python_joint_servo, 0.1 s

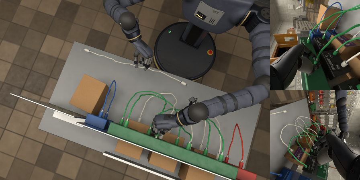R joints 58 49 -26 120 87 -77 -59, 512 -157 350, 71 13 -69, -19 98 0, 14, tips 16 26 124, 15 67 125, 7 43 74, -10 40 66, -22 39 59. L joints 104 23 -92 67 94 -44 -51, 743 51 362, 69 10 -72, -14 99 0, 4, tips 17 -33 124, 16 -60 125, 7 -45 63, -10 -43 56, -22 -42 51. Torso joints 609. Base. Camera 759 -31 1345, -13 -10 -99, -49 87 -2
right.servo_j([1.007, 0.850, -0.451, 2.092, 1.526, -1.339, -1.025])
right.gripper.move(0.014)
right.move_thumb(0.016, 0.026, 0.124)
right.move_index(0.015, 0.067, 0.125)
right.move_middle(0.007, 0.043, 0.074)
right.move_ring(-0.010, 0.040, 0.066)
right.move_little(-0.022, 0.039, 0.059)
left.servo_j([1.812, 0.406, -1.598, 1.170, 1.641, -0.765, -0.887])
left.gripper.move(0.004)
left.move_thumb(0.017, -0.033, 0.124)
left.move_index(0.016, -0.060, 0.125)
left.move_middle(0.007, -0.045, 0.063)
left.move_ring(-0.010, -0.043, 0.056)
left.move_little(-0.022, -0.042, 0.051)
torso.move(0.609)
base.move(0.000, 0.000, 0.000)

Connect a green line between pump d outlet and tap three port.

right.servo_j([1.007, 0.848, -0.452, 2.088, 1.525, -1.339, -1.027])
right.move_index(0.016, 0.068, 0.125)
right.move_middle(0.007, 0.044, 0.074)
right.move_little(-0.021, 0.040, 0.059)
left.servo_j([1.793, 0.401, -1.577, 1.138, 1.669, -0.763, -0.948])
left.gripper.move(0.000)
left.move_thumb(0.018, -0.062, 0.111)
left.move_index(0.021, -0.032, 0.112)
left.move_little(-0.021, -0.041, 0.052)
